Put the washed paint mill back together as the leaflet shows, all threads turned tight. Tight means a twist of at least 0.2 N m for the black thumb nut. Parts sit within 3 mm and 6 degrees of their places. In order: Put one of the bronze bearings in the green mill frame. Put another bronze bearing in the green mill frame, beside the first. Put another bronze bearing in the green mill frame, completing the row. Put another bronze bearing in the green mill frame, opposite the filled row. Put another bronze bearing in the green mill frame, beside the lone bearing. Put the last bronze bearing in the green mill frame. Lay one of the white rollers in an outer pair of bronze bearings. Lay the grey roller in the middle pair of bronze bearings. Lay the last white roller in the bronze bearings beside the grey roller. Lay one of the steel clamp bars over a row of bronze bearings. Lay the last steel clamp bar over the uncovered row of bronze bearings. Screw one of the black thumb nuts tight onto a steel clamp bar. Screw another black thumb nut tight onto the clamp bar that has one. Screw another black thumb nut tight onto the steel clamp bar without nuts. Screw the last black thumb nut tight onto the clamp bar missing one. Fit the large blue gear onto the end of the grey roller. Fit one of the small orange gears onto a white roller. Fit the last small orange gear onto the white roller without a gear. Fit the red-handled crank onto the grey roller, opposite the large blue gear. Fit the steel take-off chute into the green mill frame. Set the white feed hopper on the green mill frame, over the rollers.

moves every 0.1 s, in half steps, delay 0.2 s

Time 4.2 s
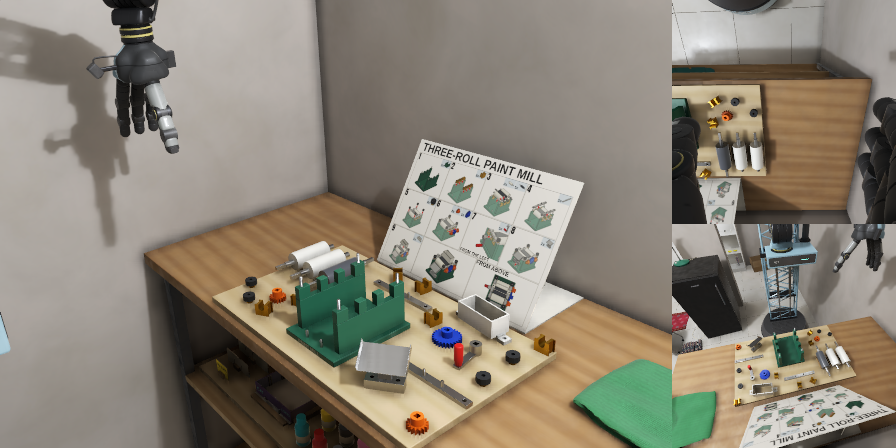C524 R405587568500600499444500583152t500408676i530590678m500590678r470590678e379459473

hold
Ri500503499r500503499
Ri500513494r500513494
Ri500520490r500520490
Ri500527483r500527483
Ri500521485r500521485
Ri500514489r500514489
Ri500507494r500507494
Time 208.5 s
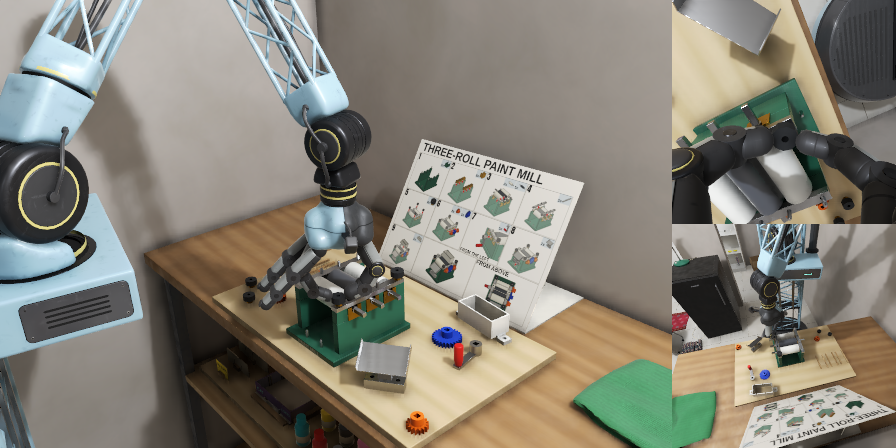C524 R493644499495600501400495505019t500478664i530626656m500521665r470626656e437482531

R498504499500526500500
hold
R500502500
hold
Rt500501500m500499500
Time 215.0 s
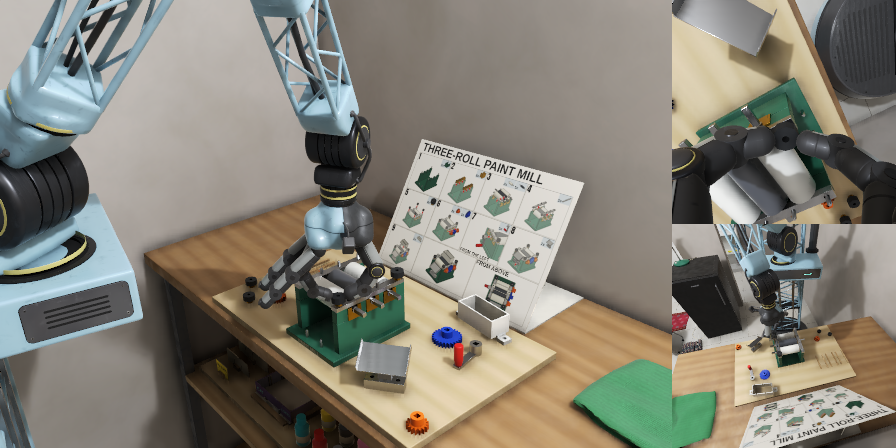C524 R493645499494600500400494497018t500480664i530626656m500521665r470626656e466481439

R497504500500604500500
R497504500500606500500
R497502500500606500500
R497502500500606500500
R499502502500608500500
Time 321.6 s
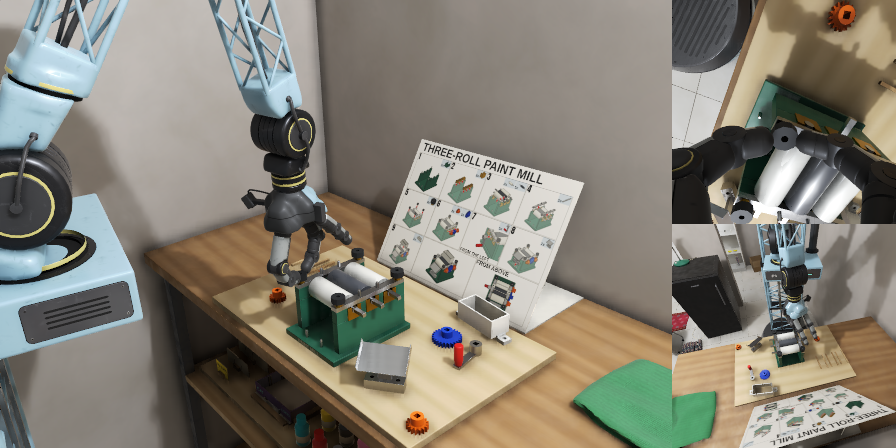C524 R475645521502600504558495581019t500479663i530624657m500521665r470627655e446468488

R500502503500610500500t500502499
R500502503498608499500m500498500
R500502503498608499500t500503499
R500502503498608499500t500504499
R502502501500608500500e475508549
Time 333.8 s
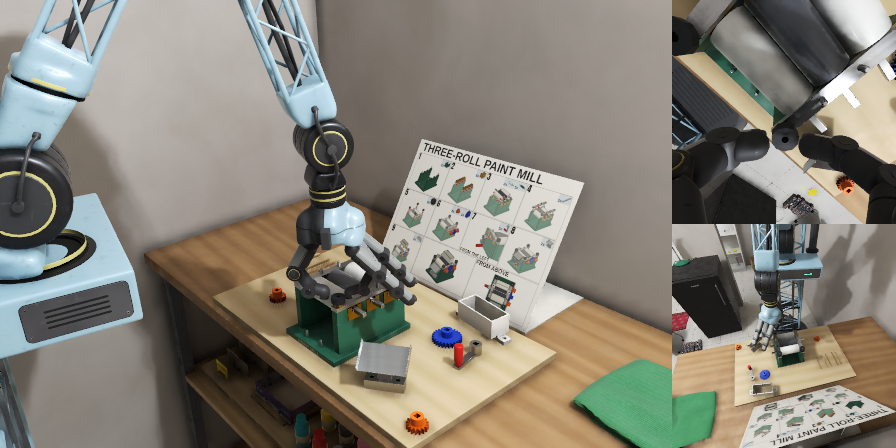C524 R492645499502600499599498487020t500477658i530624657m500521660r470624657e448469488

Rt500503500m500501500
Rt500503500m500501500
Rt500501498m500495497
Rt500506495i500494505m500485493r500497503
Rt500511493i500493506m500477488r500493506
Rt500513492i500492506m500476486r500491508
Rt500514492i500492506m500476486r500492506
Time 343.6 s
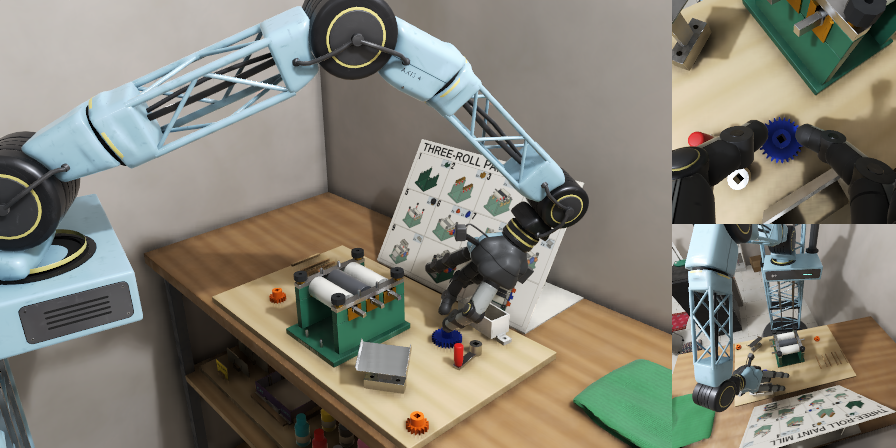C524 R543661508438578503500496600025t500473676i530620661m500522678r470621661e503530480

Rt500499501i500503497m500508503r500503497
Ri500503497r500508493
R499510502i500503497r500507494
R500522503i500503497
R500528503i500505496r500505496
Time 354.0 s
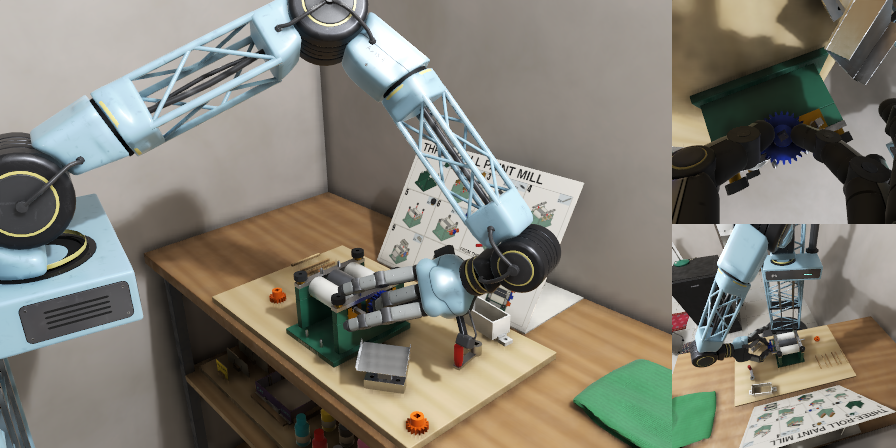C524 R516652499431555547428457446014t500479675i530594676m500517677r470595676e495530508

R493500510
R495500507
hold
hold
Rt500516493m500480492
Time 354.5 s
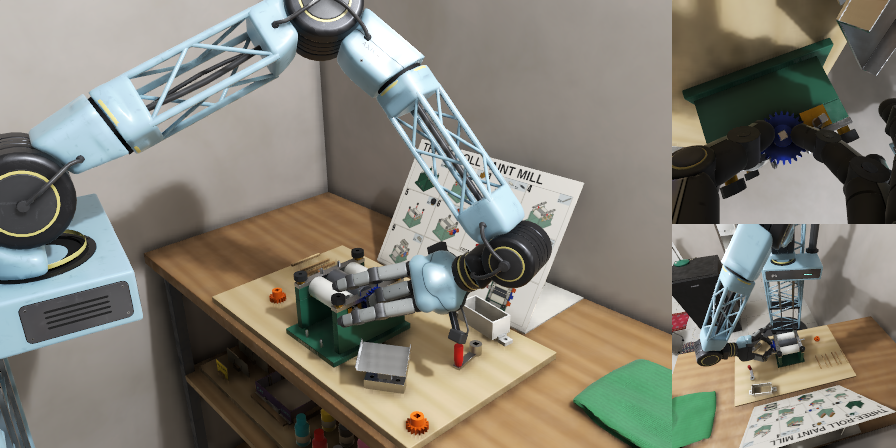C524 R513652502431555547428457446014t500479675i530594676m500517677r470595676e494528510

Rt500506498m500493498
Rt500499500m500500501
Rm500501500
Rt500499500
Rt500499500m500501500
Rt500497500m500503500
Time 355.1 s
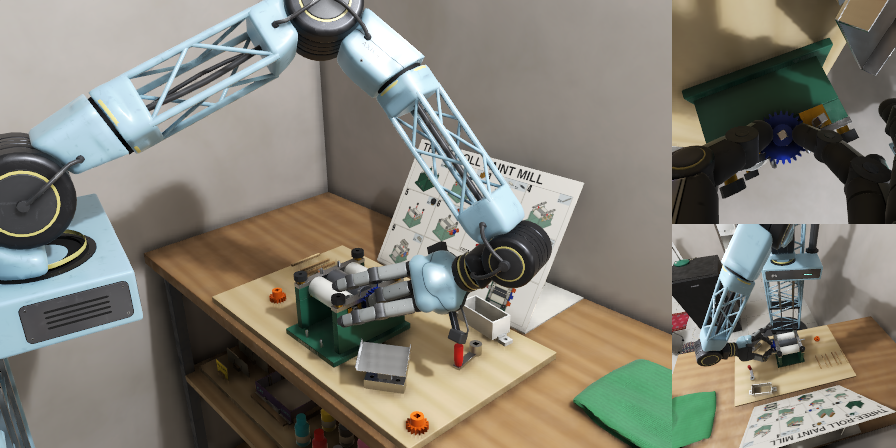C524 R513652502431555547428457446018t500477676i530594676m500518677r470595676e494529510

Rt500496500m500504500
Rt500497500
Rt500499500m500503500
Rm500503500
hold
R501500498t500498500i500506497m500505501r500505497
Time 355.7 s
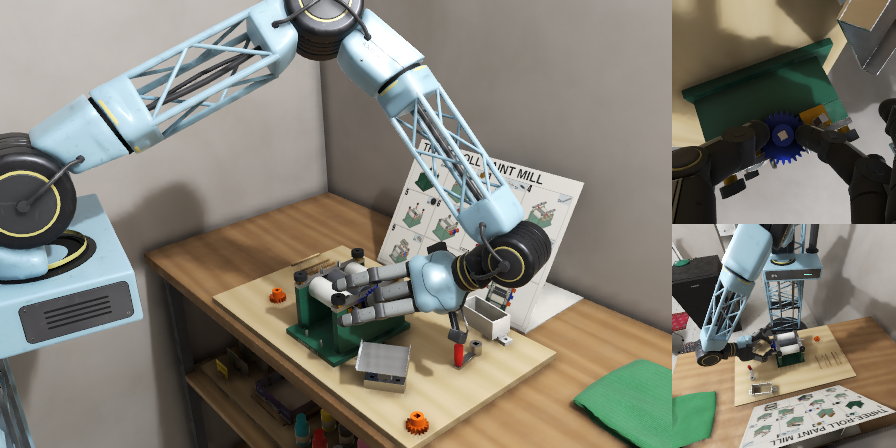C524 R513652502431555547428457446024t500474676i530594676m500521677r470595676e494529510

R505500493t500496500i500516491m500507501r500516492
R509498484498500499500t500496500i500520488m500505501r500517491
R517492465493502493500t500498500i500519488m500501501r500519488e500494497
R522484447484504484500i500515489r500514489
R516470428466506471500i500510493r500511491
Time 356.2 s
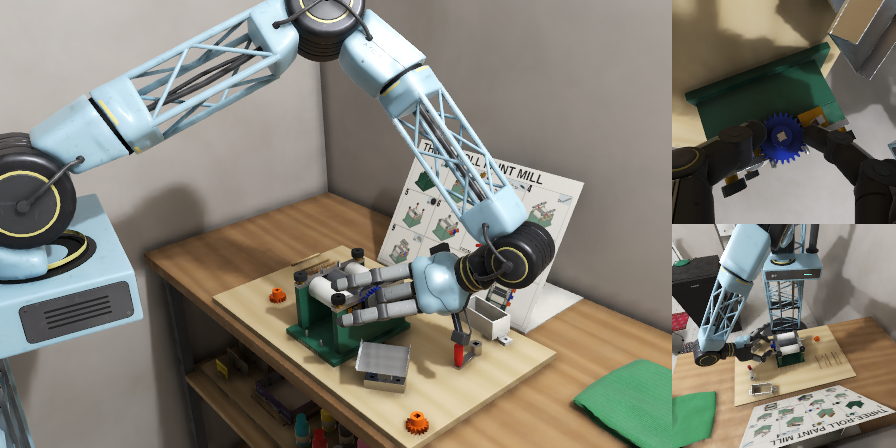C524 R515652500432556546428457446033t500471676i530611667m500528678r470610668e494529509

R507460417451508458500
R502466418443508452500i500503498r500504497e409414573
R501480425441508456500i500501499
R504498429440508460500
R504510432437508461500i500501499
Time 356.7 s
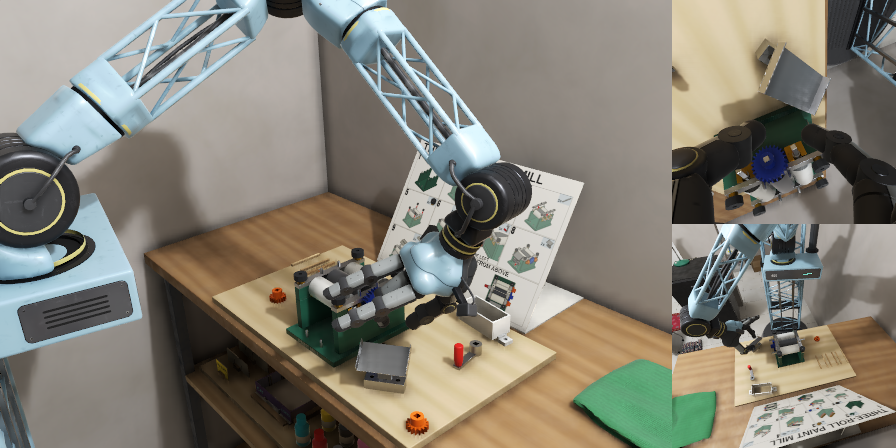C524 R518646479458588523412467467033t500471676i530625657m500527678r470625657e481512518

R504524435436508462500
R504534439437508465500e440572624
R504542442441506469500e449600621
R505548452450504474500e462616606
R502546462459504481500e474608579
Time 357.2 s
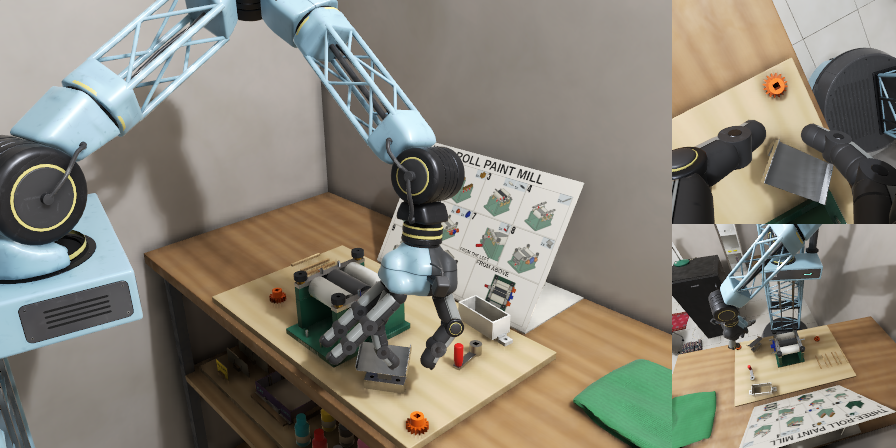C524 R521653458492595469401488488032t500471676i530623658m500527678r470625657e462520549

R502540477474502489500e483580552
R501528488486500492500
R499518494
R498510499
hold
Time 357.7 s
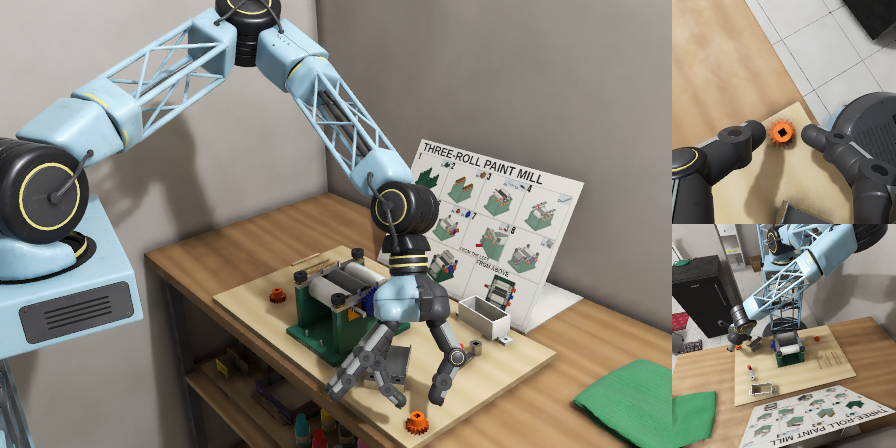C524 R521661452501587450400496492032t500471676i530623658m500527678r470625657e458537560

hold
R500512500499502502500
R501524498
R501528498
R498524499
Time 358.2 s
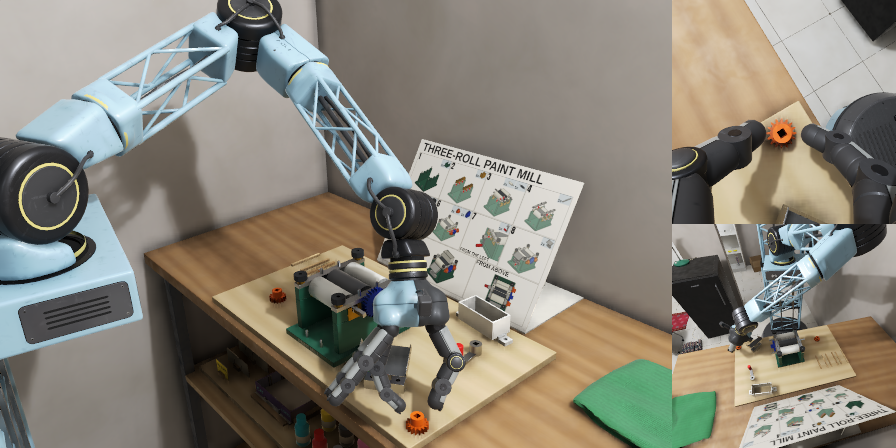C524 R521664452500586450400495493032t500471676i530623658m500527678r470625657e459541561

R497518500
R500512500
hold
hold
hold
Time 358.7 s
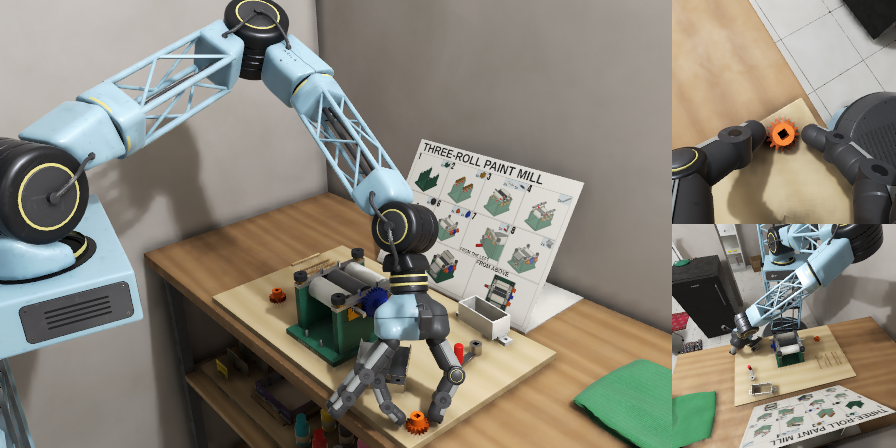C524 R521669452500586450400495493032t500471676i530623658m500527678r470625657e461543560

Rt500501500i500501499m500498500
Rt500505500m500494500
Rt500508500m500491500
Rt500511500i500502498m500489500
Rt500510500m500494499
Rt500499500m500498499
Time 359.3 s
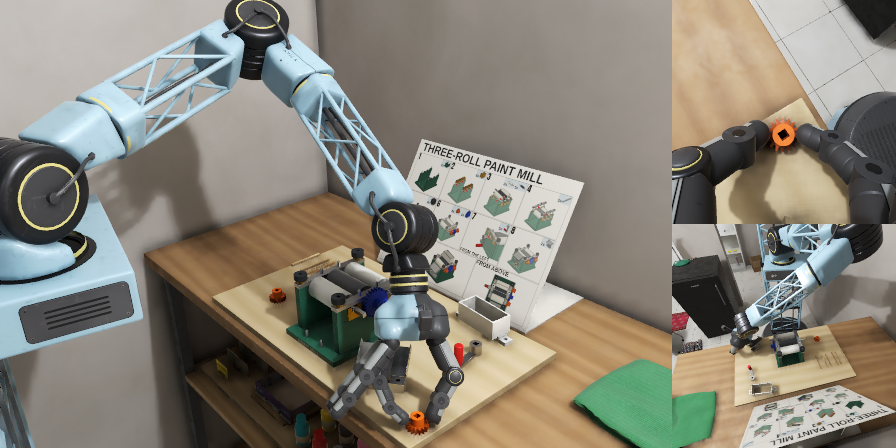C524 R521668452500586450400496493021t500476676i530622659m500520678r470625657e461543560

Rt500506497i500501499m500487494r500498501
Rt500513494i500497502m500474489r500495504
Rt500520491i500494505m500468484r500493506
Ri500492506r500492506
Rt500520491i500494504m500470485r500492506
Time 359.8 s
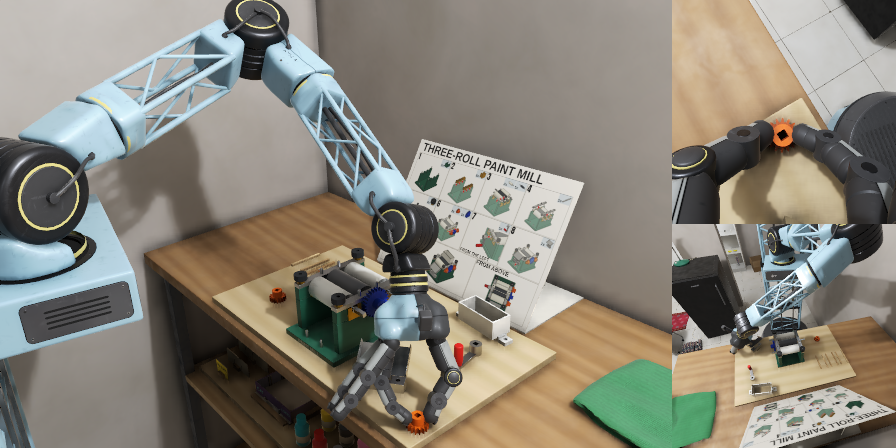C524 R521668452500586450400496493014t500479675i530616664m500516677r470620661e461543560

Ri500496503r500492506
Ri500499500r500492505
R500492500t500519492r500492505
R500482503502500501500i500501499r500492505
R497460508511500505500i500495503r500492505
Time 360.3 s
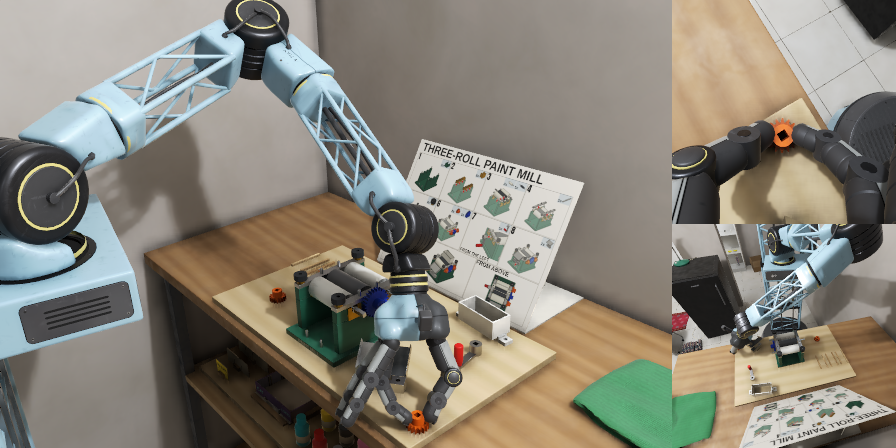C524 R521668452500586450400495493014t500479675i530607670m500517677r470607670e461543560

R496440512524498512500i500493504r500492504e510416458
R495434518537496521500e523412440
R495438528551496529500e541410414
R493444534557496533500i500496502r500497501
R491452537560496537500
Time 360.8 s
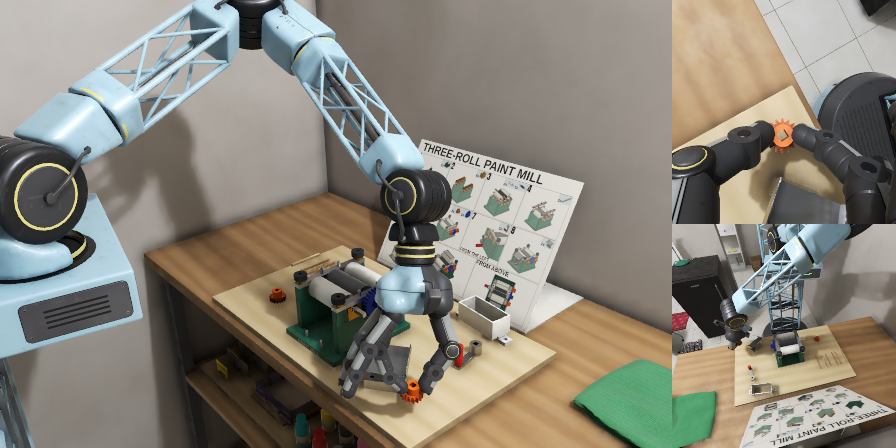C524 R520656456491594468402486489014t500479675i530602674m500517677r470598675e462528553

R490464542560494540500
R490478549560494543500
R489490554562494544500i500498501
R488506558563496547500e586552402
R486522561561496548500
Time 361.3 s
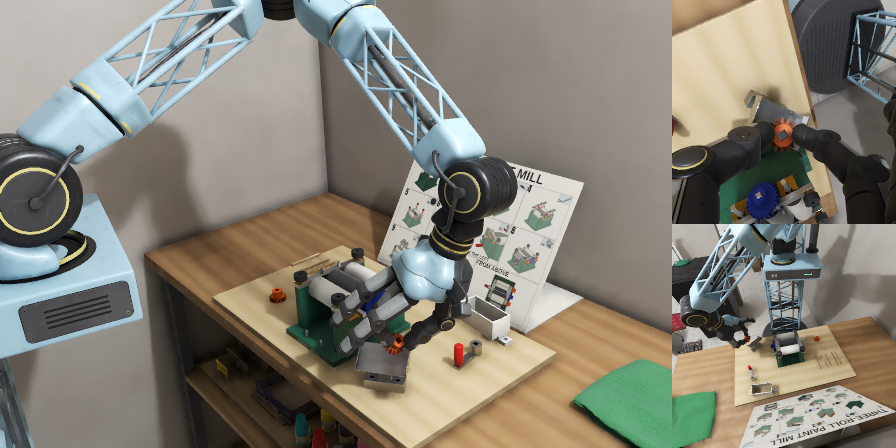C524 R516646469458589517412464470014t500479675i530598675m500517677r470595676e478513524

R486532558554496545500e578582413
R486532551546496539500e562578429
R486524541534498529500e543564452
R487520535523500519500e527540465
R489512522512502511500e514516473
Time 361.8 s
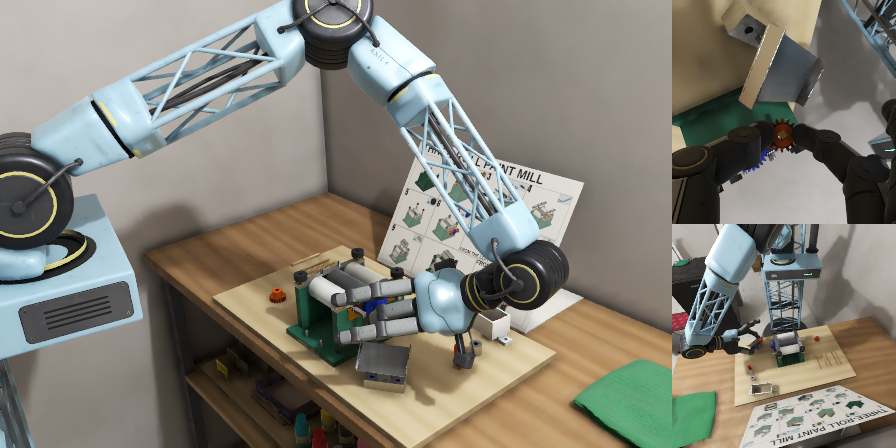C524 R512651485428550547431452446014t500479675i530597676m500517677r470595676e498531503

R493506510
R497502505
hold
hold
hold
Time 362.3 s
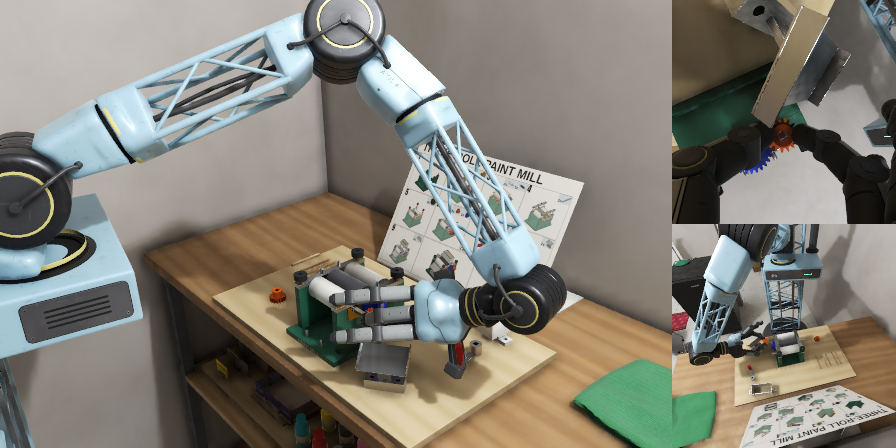C524 R510653490425542551434451443014t500479675i530597676m500517677r470595676e501536498

R497498500502500497500
R495498504
R495498504
R498500503501500498500
R499500502
hold
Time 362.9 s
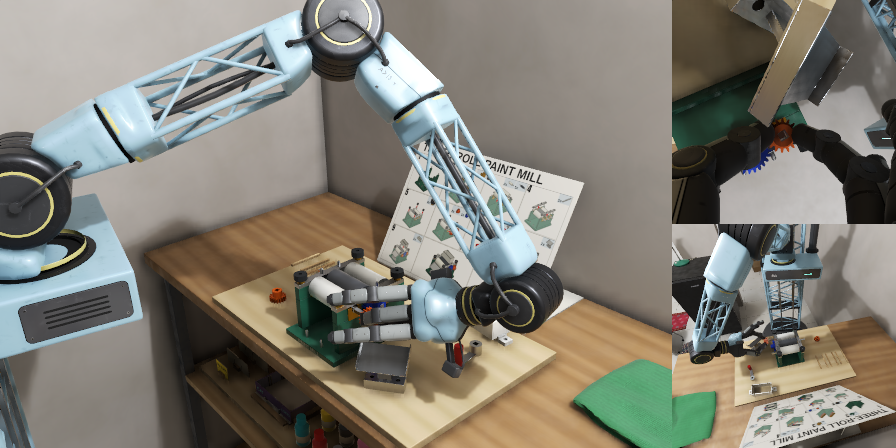C524 R510652490426542552433453443014t500479675i530597676m500517677r470595676e501535498

hold
R499498502497498500500
R498498503
hold
R498500503
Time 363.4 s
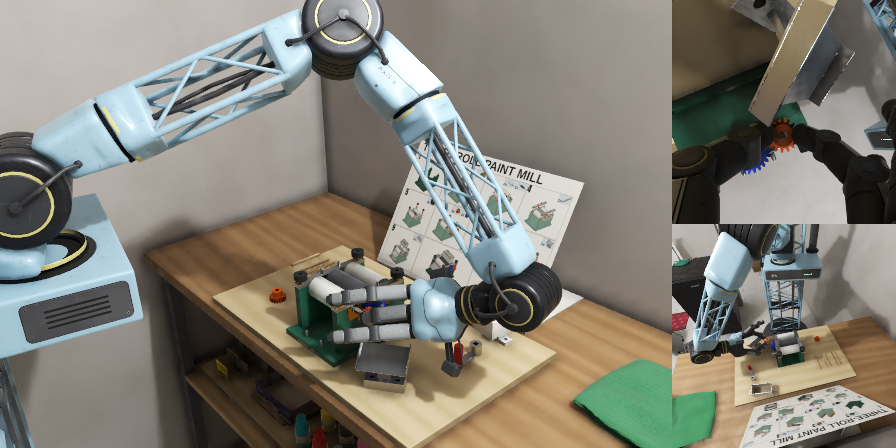C524 R509652490426543551433453443014t500479675i530597676m500517677r470595676e500534499

R498500503
R497500505
R497500505
R494500505
R494500505
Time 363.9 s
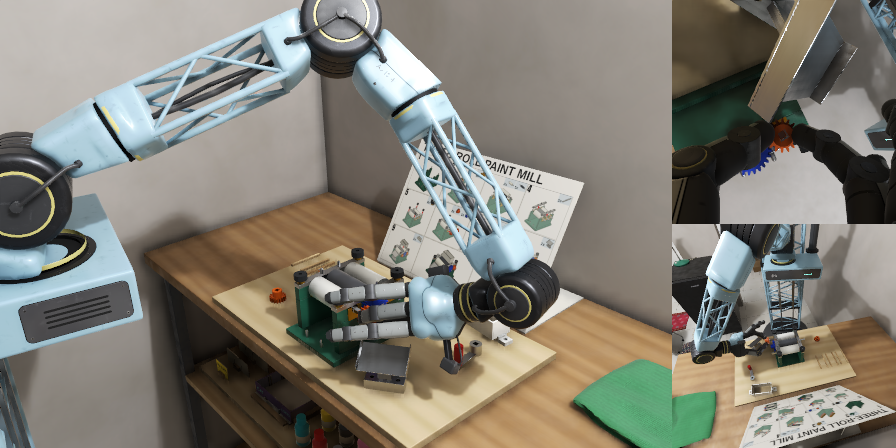C524 R509652491426543551433453443014t500479675i530597676m500517677r470595676e500534500

R495500507
hold
R499498502
hold
hold
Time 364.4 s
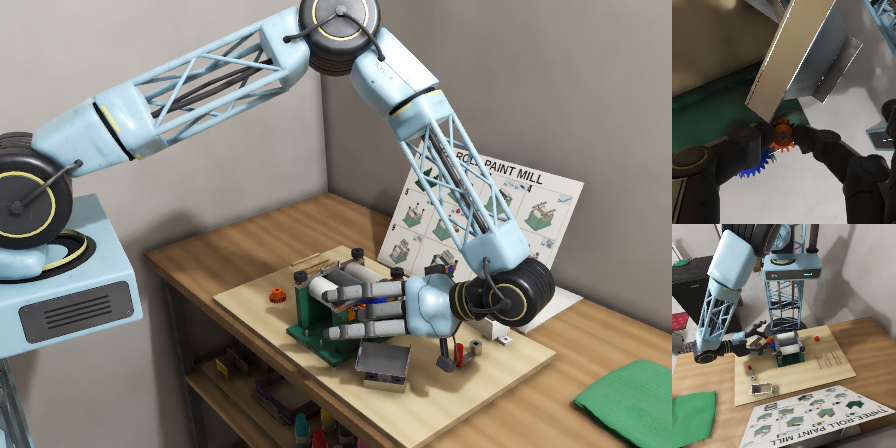C524 R508652493426543551433453443014t500479675i530597676m500517677r470595676e499533501

R499500502494500508500
R499500502488500516500
R498502506488500516500
R497500508489500512500e503508500
R494500508e502494487
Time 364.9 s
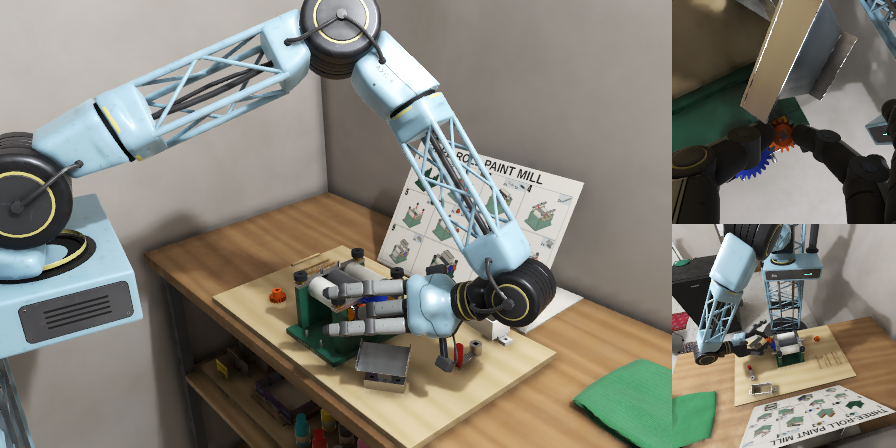C524 R507652493423541549436446445014t500479675i530597676m500517677r470595676e500535502

R493500507499500502500e502488484
R491500509
R493500510
R495498507
R498498503
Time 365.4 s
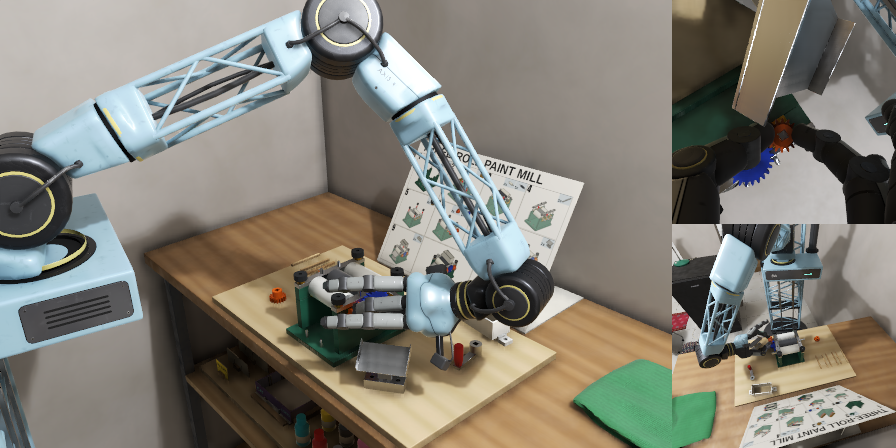C524 R506652495421539547439440447014t500479675i530597676m500517677r470595676e500534501

R499500502
hold
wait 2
Rt500510496m500484494
R501500498t500501500m500499500
Rt500499500m500501500
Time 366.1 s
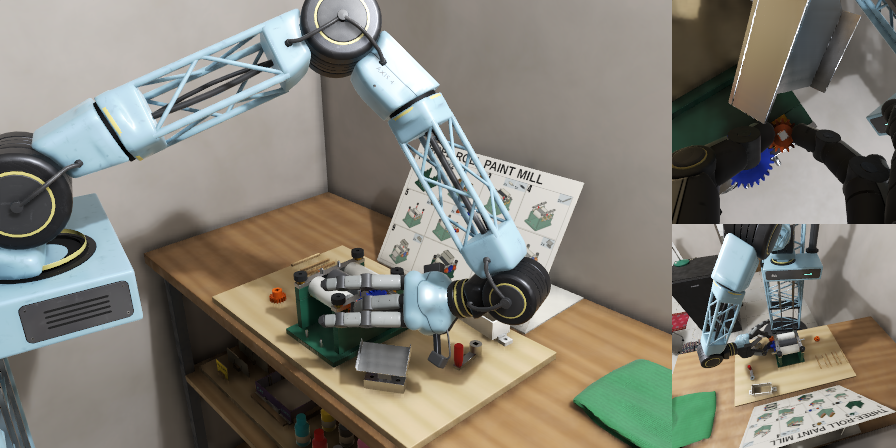C524 R505652496421539547439440447014t500479675i530597676m500517677r470595676e500534501

hold
Rt500499499m500500499
hold
Rt500496500m500503500
Rt500496500m500503500
R501498498t500498500m500502500
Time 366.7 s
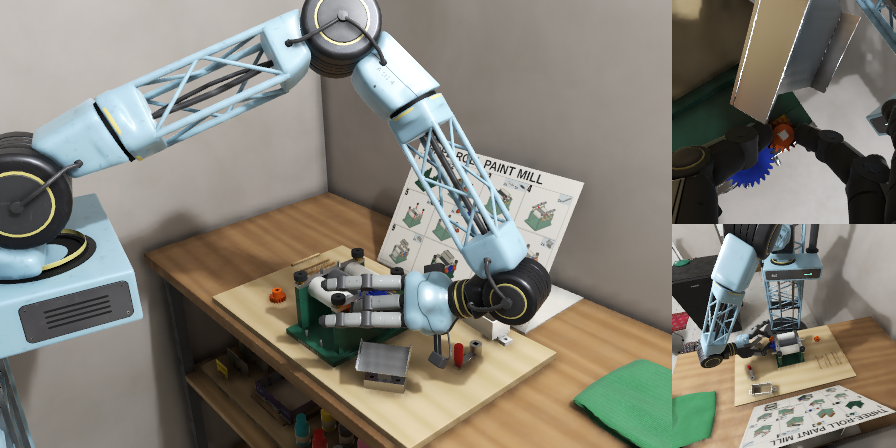C524 R505652496421539547439440447019t500477675i530597676m500519678r470595676e500534501

R508494489t500495500i500513492m500505500r500514493
R517486480498496499500t500495501i500517490m500505500r500520489
R517464480496478495500t500497501i500516490r500519488
R514440488494460491500i500515489r500515489
R507420500492440487500i500512491r500511491
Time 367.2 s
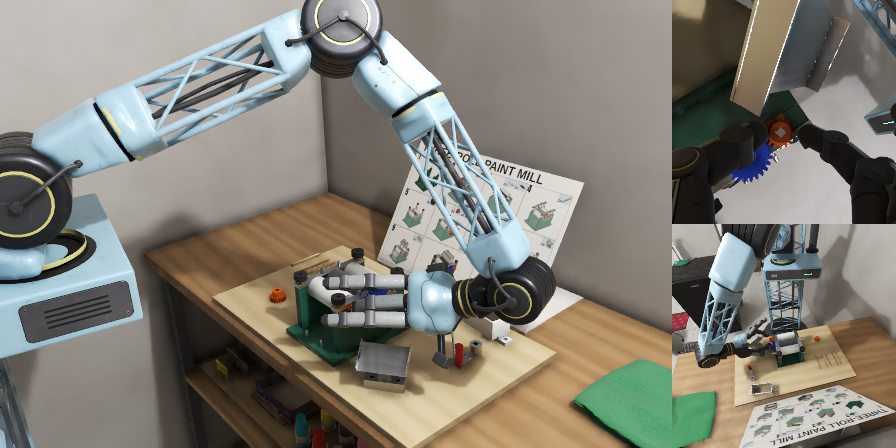C524 R507651494420539546440440447030t500472675i530607670m500525678r470607670e500534500

R505410506490424483500i500509493
R498408513492416480500r500504497
R493414517493414478500
R490420517496416478500
R487426518499418480500
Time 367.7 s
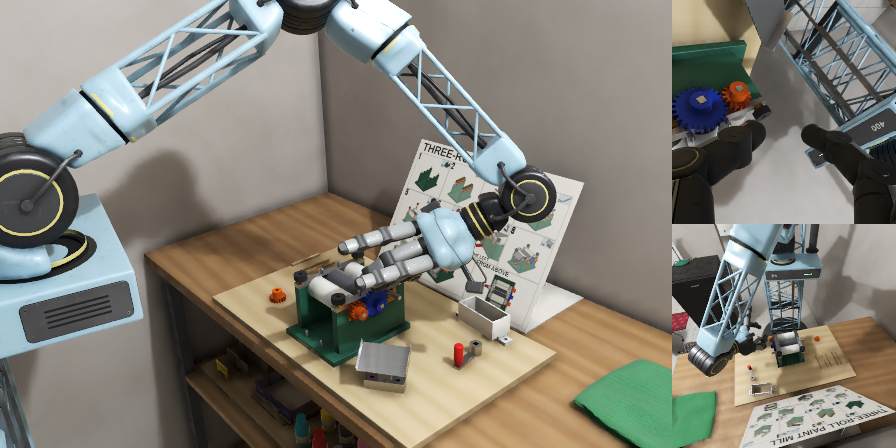C524 R509631492415553496468443424033t500471676i530624657m500527678r470624658e485517516

R485432518501422481500
R483438520503426482500
R482446522507428483500
R478452524509432484500
R476454524509434487500
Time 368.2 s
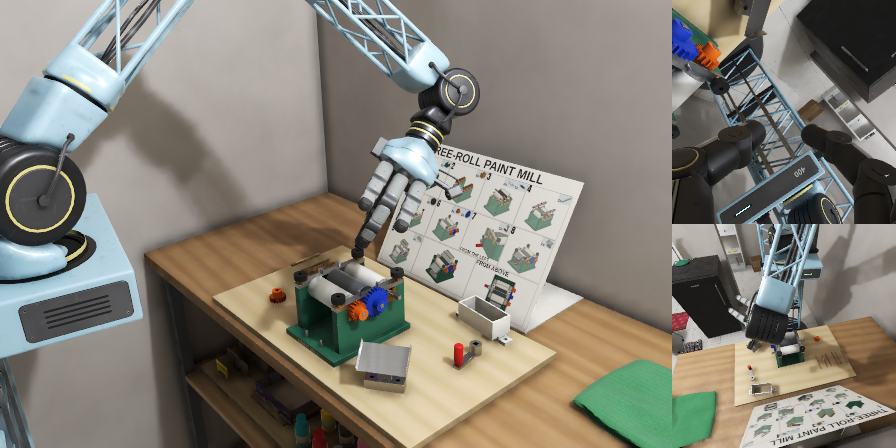C524 R506612495450567446517446418033t500471676i530624657m500527678r470624657e453491529

R474458526511436488500
R473464525512438489500
R470468525514438490500
R470472528515438493500
R469476530516438494500
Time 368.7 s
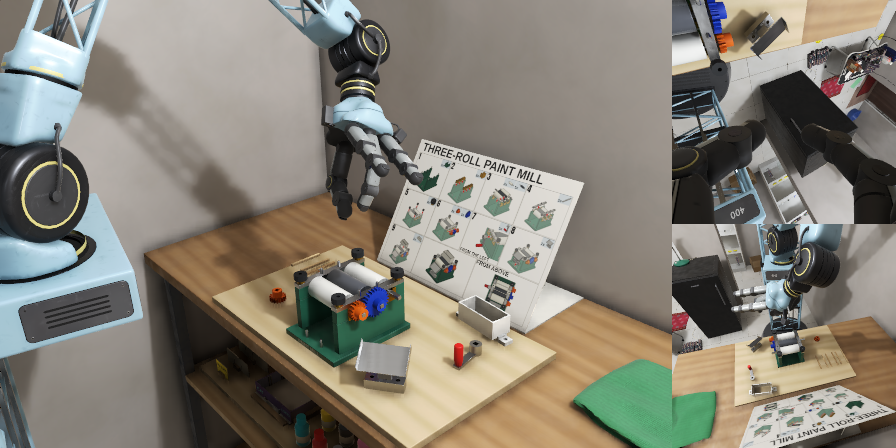C524 R501601501496577437557450435033t500471676i530624657m500527678r470624657e424469519

R468482531517436497500
R465486532518434498500
R466492535519432501500
R465498536521426505500
R466502535520426507500
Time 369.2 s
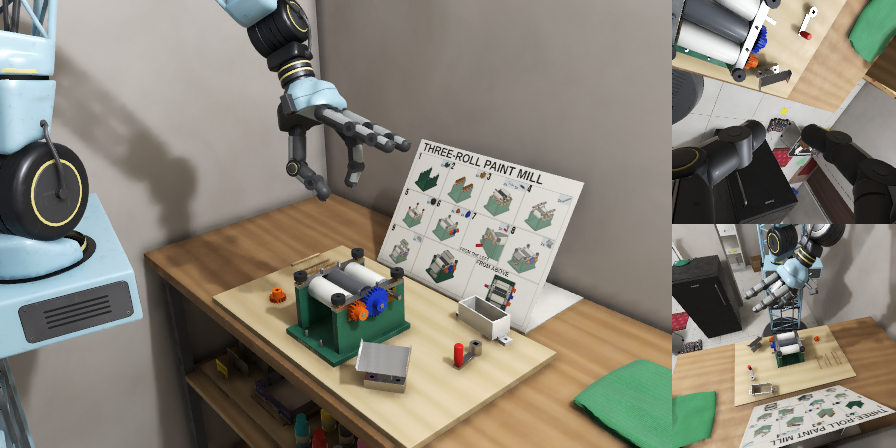C524 R494596510532585458584454471033t500471676i530624657m500527678r470624657e404455493

R472506526517438507500
R479508522514452508500
R485510521511460508500
R486508517510464507500
R490508510508470506500
